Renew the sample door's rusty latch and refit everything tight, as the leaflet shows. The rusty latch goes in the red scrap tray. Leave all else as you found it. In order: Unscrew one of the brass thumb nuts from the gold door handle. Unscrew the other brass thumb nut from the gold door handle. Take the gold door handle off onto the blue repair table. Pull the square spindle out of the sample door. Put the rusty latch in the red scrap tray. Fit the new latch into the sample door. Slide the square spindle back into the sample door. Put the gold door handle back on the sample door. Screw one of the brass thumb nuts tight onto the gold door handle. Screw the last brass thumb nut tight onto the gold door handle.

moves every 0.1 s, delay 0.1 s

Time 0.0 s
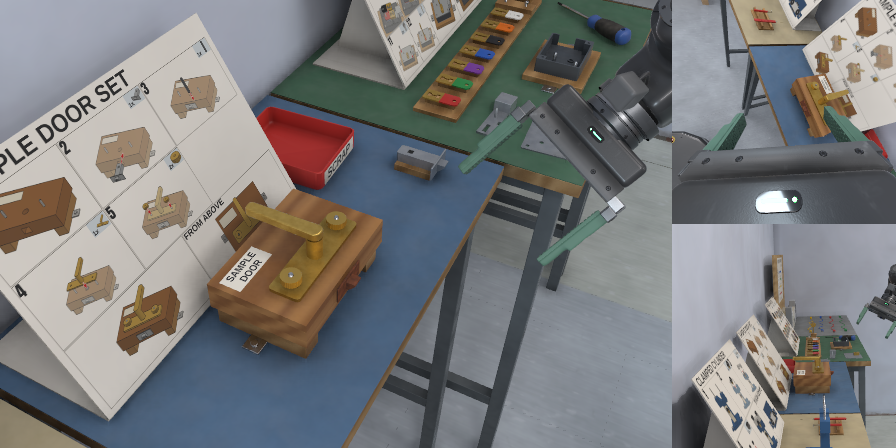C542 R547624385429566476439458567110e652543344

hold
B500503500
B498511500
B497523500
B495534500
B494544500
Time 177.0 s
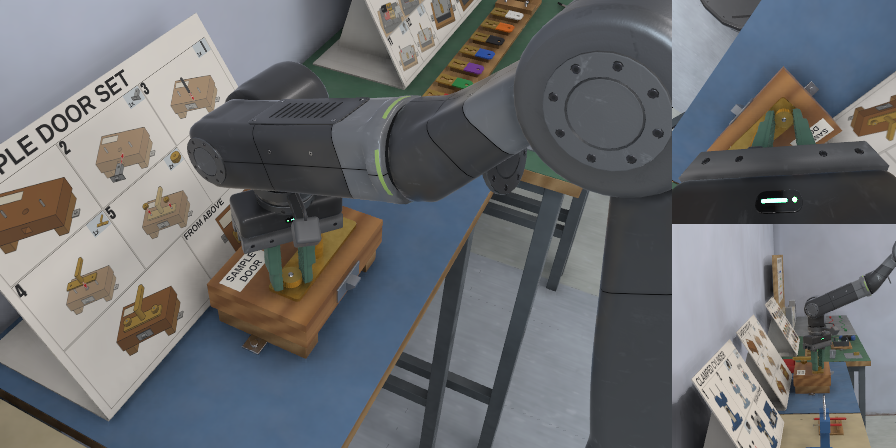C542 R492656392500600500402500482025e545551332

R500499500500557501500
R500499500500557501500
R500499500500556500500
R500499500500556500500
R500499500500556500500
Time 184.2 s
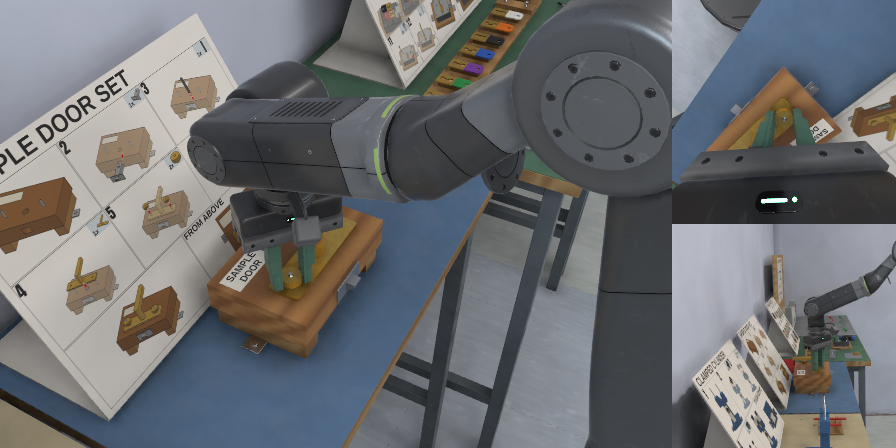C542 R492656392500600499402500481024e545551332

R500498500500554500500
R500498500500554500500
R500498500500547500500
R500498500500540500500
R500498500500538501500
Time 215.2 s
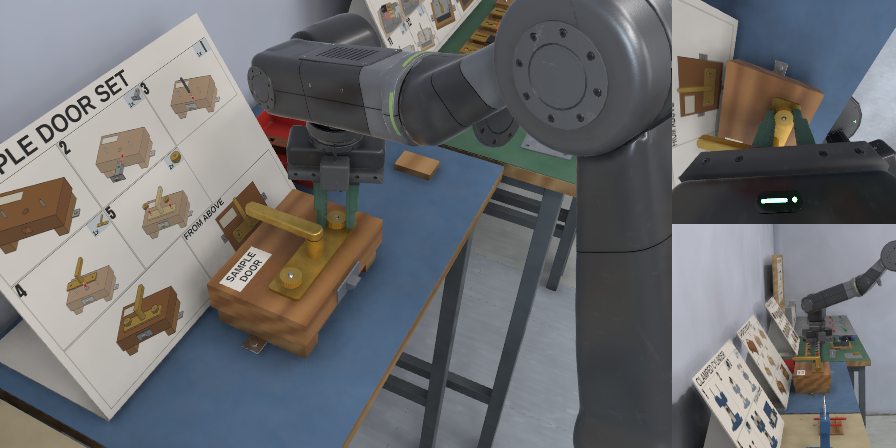C542 R505655417500600500593500464024e546555345

R501499499500556500500
R501499499500556500500
R501499499500557500500
R501499499500557500500
R501499499500556500500
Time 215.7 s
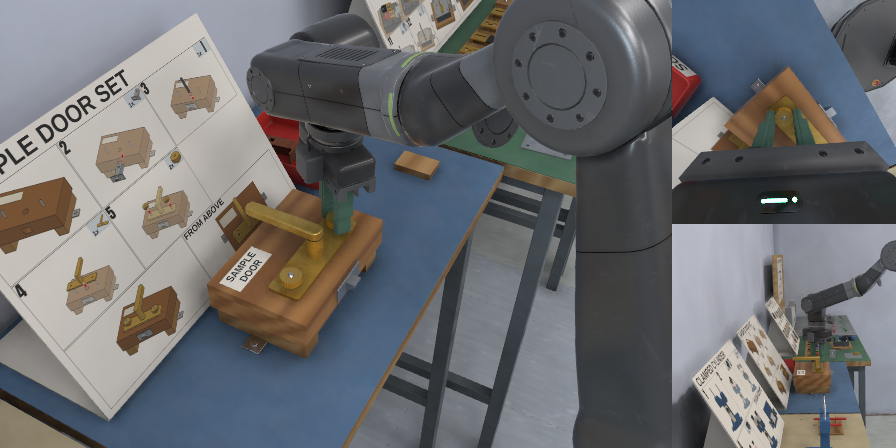C542 R505655417500600500526500403024e545555345

R501499499500556500500
R501499499500557500500
R501499499500557500500
R501499499500556500500
R501499499500556501500
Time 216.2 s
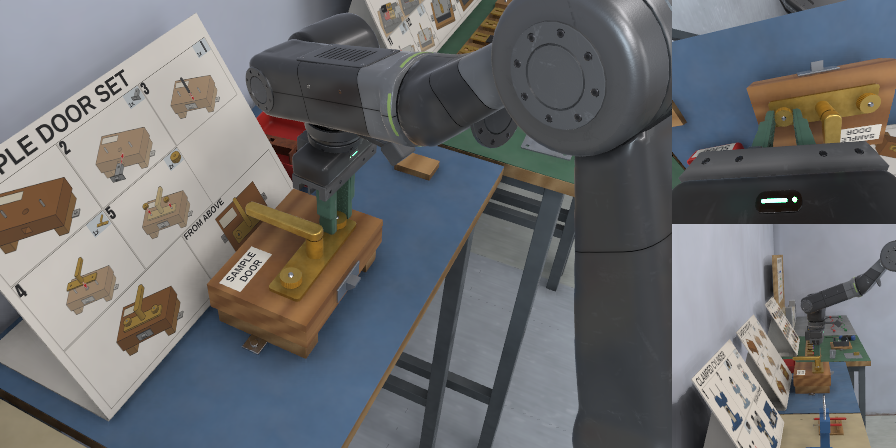C542 R505655417500600500429500429024e545555345

R501499498500556501500
R501499498500556500500
R501499498499557500500
R501499498499557501500
R501499498500556501500
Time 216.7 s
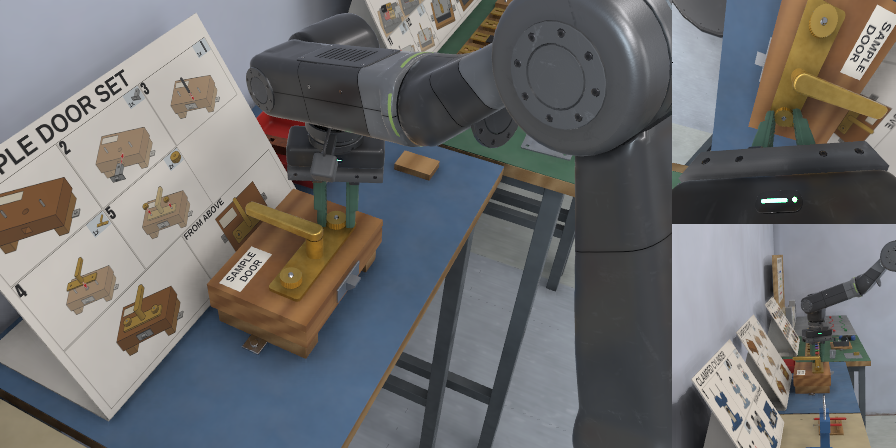C542 R505656417500600500403500526024e545555345

R501498498500556501500
R501498498500556501500
R500498498500557501500
R500498498500557501500
R500498499500556501500
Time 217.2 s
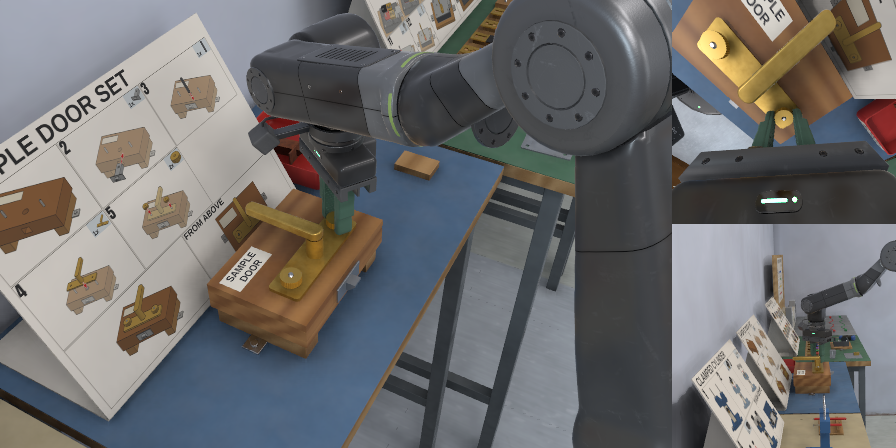C542 R505656417500600500474500596024e545555345

R500498499500556501500
R500498499500556500500
R500498499500553500510
R500498499500533501509
R500498499500512501500
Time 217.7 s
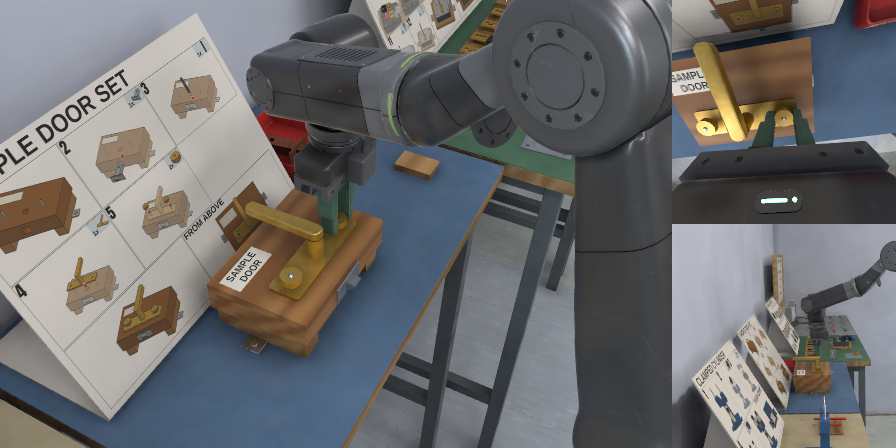C542 R505656417500600500560500580026e545555345

R500498499500502500500
hold
hold
R501500500500496500500
R501499499500477500500
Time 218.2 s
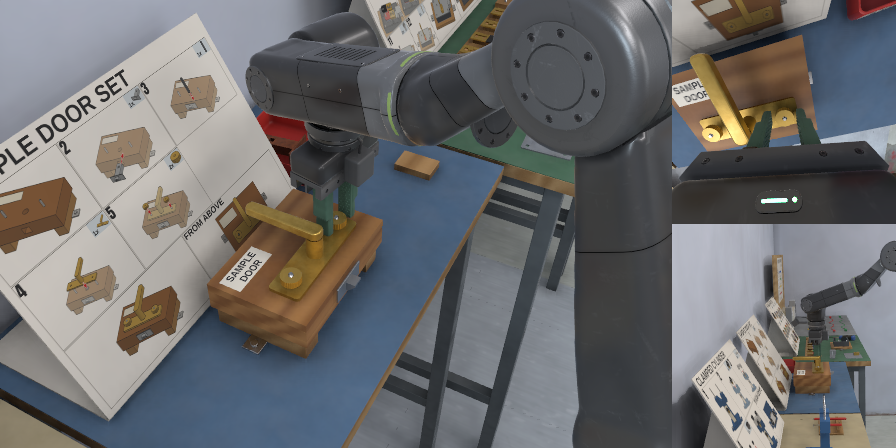C542 R505655417500600500559500581033e545555345

R501499499500456500500
R501499499500446500500
R501499499500444501500
R501499499500444501500
R501499499500444500500
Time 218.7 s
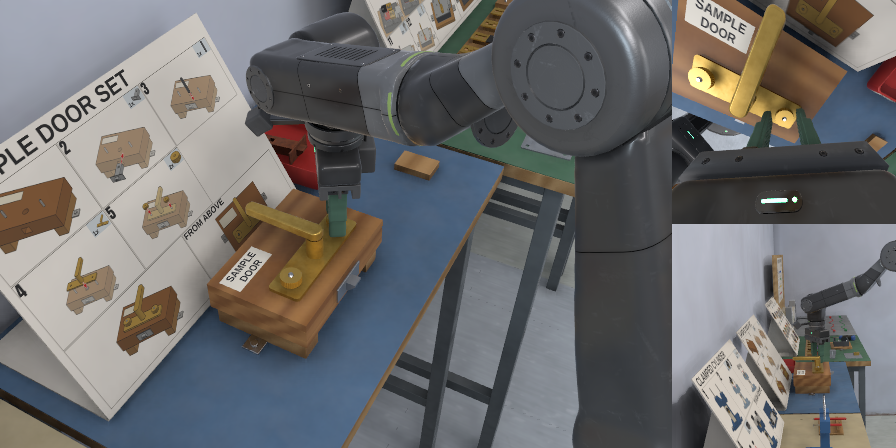C542 R505655417500600500470500596033e545555345

R501500499500444500500
R501500499500444500500
R501499500500444500500
R501499499500444500500
R501499499500444500500
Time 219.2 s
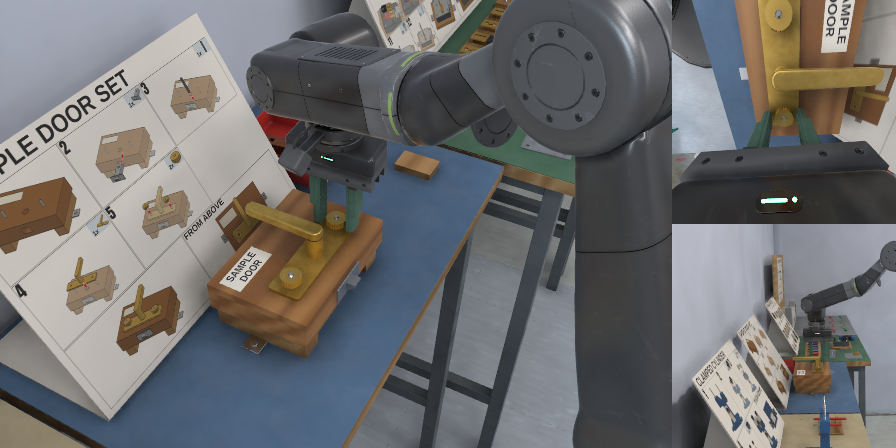C542 R505655417500600500403500523033e545555345

R501499499500444500500
R501499499500444500500
R501499499500443500500
R501499499500443500500
R500499500500444500500
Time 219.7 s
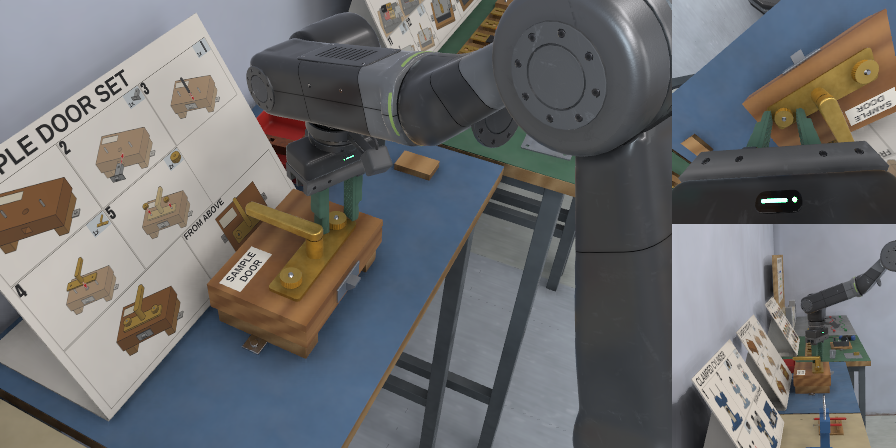C542 R505655417500600500432500427033e545555345

R500499500500444500500
R501499499500444500500
R501499499500444501500
R501499499500444501500
R501499499501444500500
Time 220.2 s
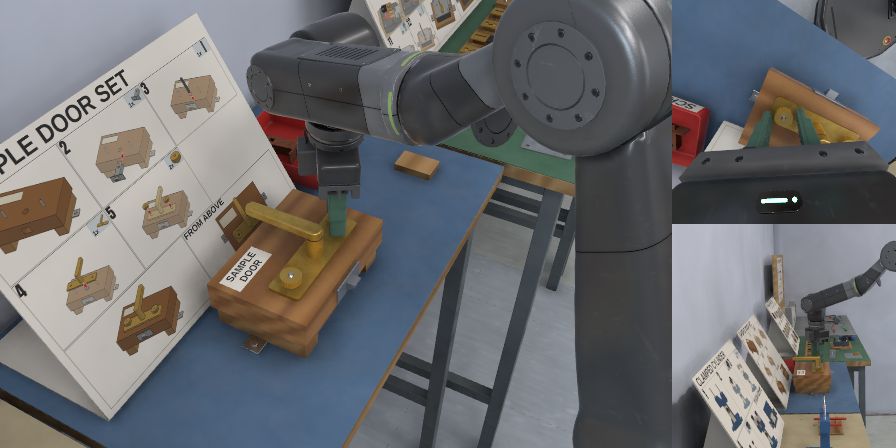C542 R505655417500600500528500404033e545555345

R501499499501444500500
R501500499500444500500
R501500499500444500500
R501499499500444500500
R501499499500444500500
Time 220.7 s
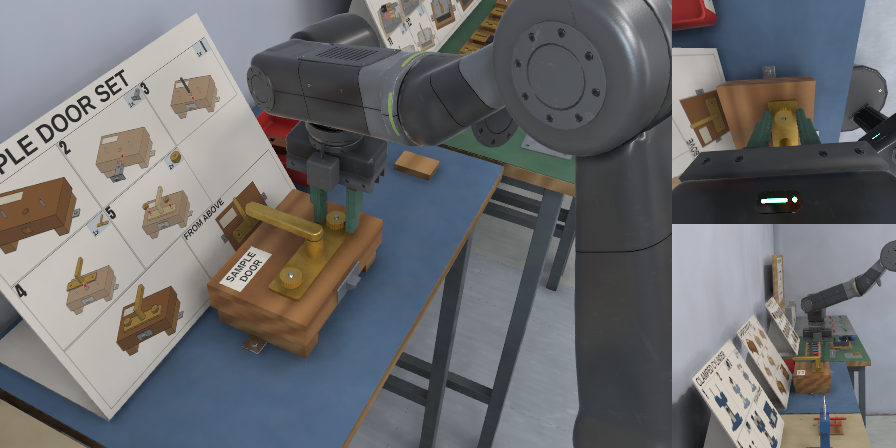C542 R505655417500600500597500476033e545555345

R501499500500444500500
R501499500500448500500
R501499499500467500500
hold
R500499499501498501500
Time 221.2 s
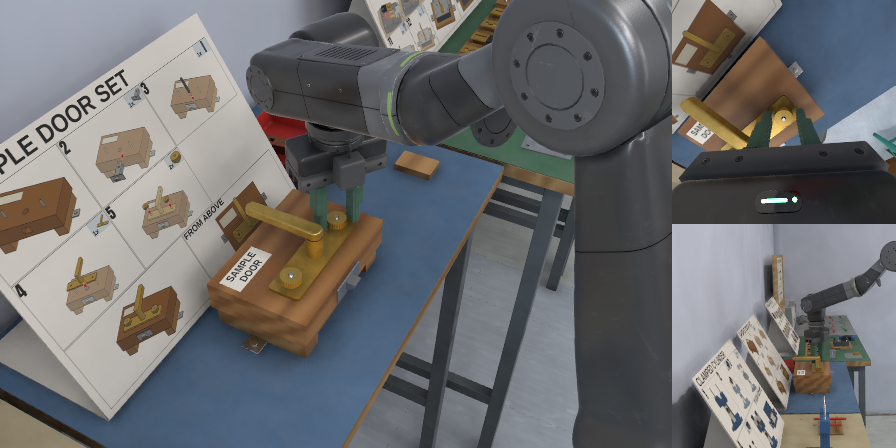C542 R505655417500600500589500545033e545555345

R500499499501500501467
R501499499500500500500
hold
hold
hold
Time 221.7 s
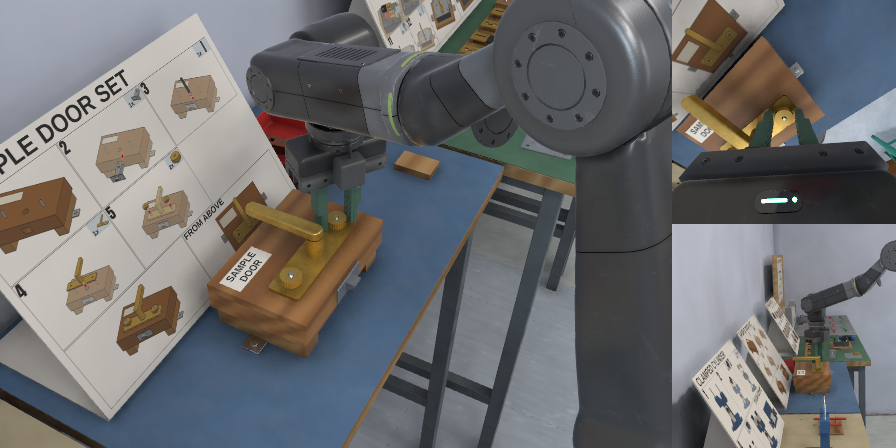C542 R505655417500600500589500545025e545555345

hold
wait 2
R501499499500523500500
R501499499500545500500
R501499499500553500500
R501499499500554500500
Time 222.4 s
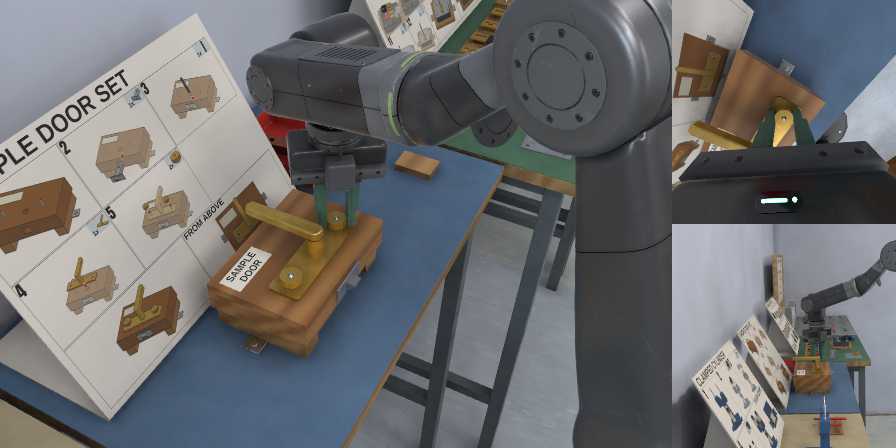C542 R505655417500600500600500495025e545555345

R501499499500555500500
R501499499500554500500
R501499499500554500500
R501499499500554500500
R501499499500555500500
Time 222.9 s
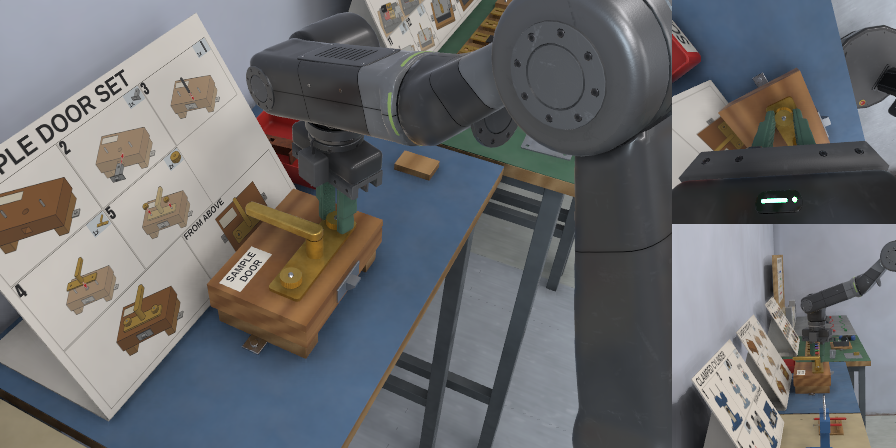C542 R505655417500600500540500408025e545555345

R501499499500555500500
R501499499500554500500
R501499499500554500500
R501499499500554500500
R501499499500554500500
